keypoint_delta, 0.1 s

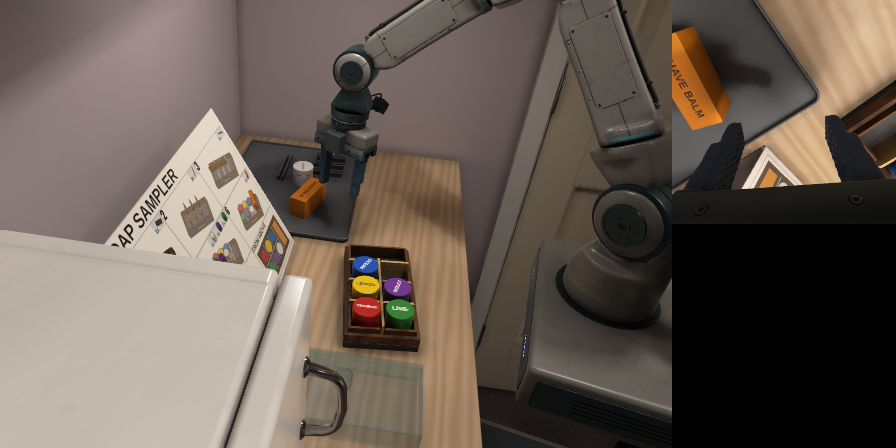R 45 560 914, -6 99 -9, 78 0 -62, 63. Camera 1521, 4 58 81, 100 -7 0

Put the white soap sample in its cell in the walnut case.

R474502548503500505506501509
